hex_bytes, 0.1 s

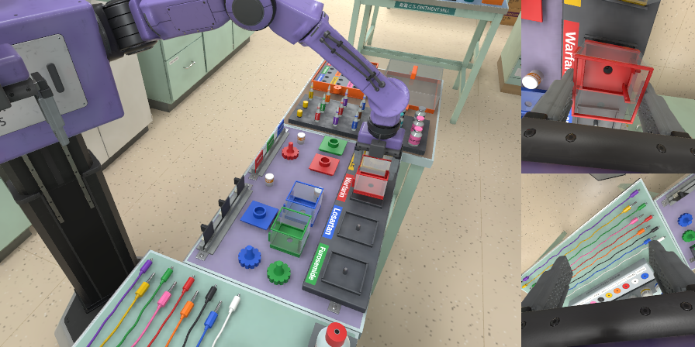R -315 294 368, 0 100 0, 76 0 65, 94. L 282 597 667, 7 100 4, 92 -5 -40, 73. Base. Camera 704, 0 68 74, 100 0 0

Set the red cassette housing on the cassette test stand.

8008008008008008000008037FC82F7F180480F539800800800
